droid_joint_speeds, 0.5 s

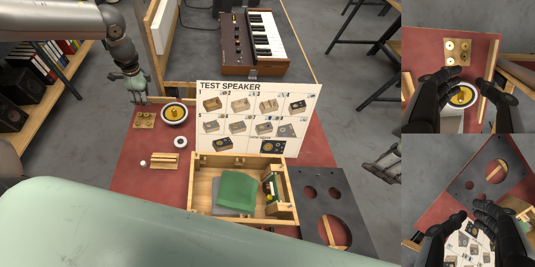R joints 150 72 -144 126 -84 15 -13, 395 -398 1045, 0 1 -100, -86 51 0, 11, tips 0 -11 145, 23 18 146, 0 18 147, -23 18 146. L joints 112 51 -127 97 -65 5 -36, 565 357 942, 12 3 -99, 98 16 12, 27, tips 0 23 145, 23 -21 147, 0 -22 147, -23 -21 147. Torso joints 761. Base. Camera 122 15 1473, 52 12 -85, 23 -97 0

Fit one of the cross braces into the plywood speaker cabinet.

[0.00, 0.00, 0.00, 0.00, 0.00, 0.00, 0.00, 0.91, 0.000, 0.000, 0.000, 0.000, 0.000, 0.000, 0.000, 0.000, 0.000, 0.000, 0.000, 0.000, -0.27, -0.10, 0.12, -0.44, 0.10, -0.01, -0.25, 0.79, 0.000, 0.000, 0.000, 0.000, 0.000, 0.000, 0.000, 0.000, 0.000, 0.000, 0.000, 0.000, 0.001, 0.000, 0.000, 0.000]
